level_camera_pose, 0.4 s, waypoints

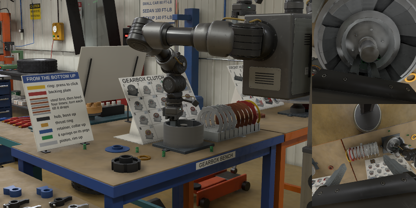R 367 -4 1867, 0 100 0, -71 0 -70, 110. L 74 403 1744, 0 100 0, -28 0 -96, 21. Camera 1268, 0 16 99, 100 0 0
R592499717500600500429500430110 L518601686500600500472500404021

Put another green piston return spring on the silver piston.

L516586686500600500472500404021
